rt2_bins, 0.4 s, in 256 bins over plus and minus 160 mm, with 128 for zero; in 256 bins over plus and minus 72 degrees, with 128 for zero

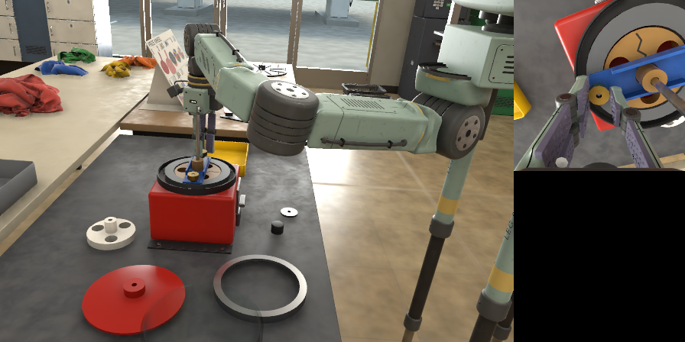R 712 -144 176, 0 0 -100, 32 95 0, 23. Base. Camera 569 794 554, 1 -91 -42, -100 -4 6

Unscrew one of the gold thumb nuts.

0 128 128 128 128 128 210 227 128 128 128
